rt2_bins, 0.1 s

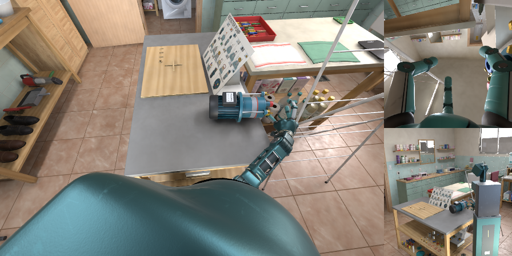R 742 -62 81, 89 42 18, -43 65 63, 79, tips 0 -33 153, 66 38 153, -29 17 153. Base. Head 34 57. Camera 88 39 628, 45 31 -84, 56 -83 0

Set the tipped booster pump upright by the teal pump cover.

0 127 130 128 128 128 128 119 128 128 128 128 128 128 128 128 128 128 128 128 128 128
